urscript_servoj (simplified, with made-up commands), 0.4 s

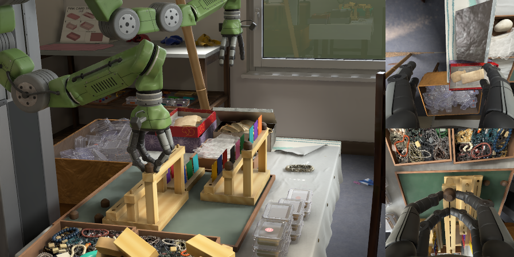R joints -3 -26 63 75 121 146 -58, 433 -177 174, 0 -1 -100, -100 -3 0, 16, tips 18 -16 146, 18 16 146, -18 6 142, -18 -5 142. L joints 57 31 49 30 123 144 156, 383 668 294, 0 0 -100, 0 -100 0, 126, tips 18 74 147, 18 -74 147, -18 -74 147, -18 74 147. Torso joints 741. Base. Camera 980 -1340 621, -34 90 -27, 94 35 -3
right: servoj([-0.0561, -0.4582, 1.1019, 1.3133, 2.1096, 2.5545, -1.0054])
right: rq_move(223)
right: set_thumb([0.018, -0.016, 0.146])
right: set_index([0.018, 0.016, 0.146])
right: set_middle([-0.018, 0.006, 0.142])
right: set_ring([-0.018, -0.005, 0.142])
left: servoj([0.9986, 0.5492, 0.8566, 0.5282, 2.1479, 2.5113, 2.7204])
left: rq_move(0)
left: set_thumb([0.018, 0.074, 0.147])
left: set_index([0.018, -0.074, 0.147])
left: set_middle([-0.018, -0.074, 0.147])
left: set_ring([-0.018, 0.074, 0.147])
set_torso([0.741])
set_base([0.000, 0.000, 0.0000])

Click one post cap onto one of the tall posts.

right: servoj([-0.0524, -0.4637, 1.1250, 1.3051, 2.0985, 2.5752, -1.0229])
right: rq_move(253)
right: set_thumb([0.018, -0.002, 0.140])
right: set_index([0.018, -0.005, 0.137])
right: set_middle([-0.018, -0.003, 0.139])
right: set_ring([-0.018, 0.004, 0.139])
left: servoj([1.0003, 0.5489, 0.8574, 0.5278, 2.1484, 2.5116, 2.7188])
set_base([0.000, 0.000, 0.0001])
